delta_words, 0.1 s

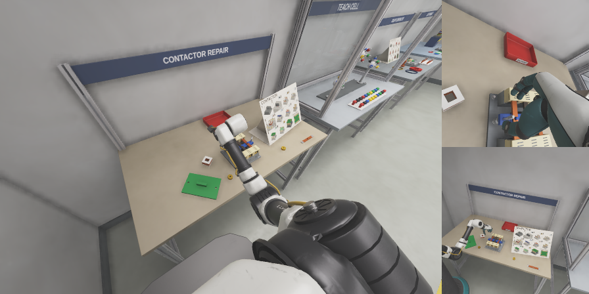R 34 555 572, 0 100 0, -12 0 99, 50, tips 15 14 125, 24 79 126, 6 79 125, -10 40 66, -21 39 59. Base. Head -32 46. Camera 709, 0 72 69, 100 0 0

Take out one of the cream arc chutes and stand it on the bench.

R right 19 up 1 away 34 ccw 10 open 1t500500500i500500500m500500500l501500499 B500500500
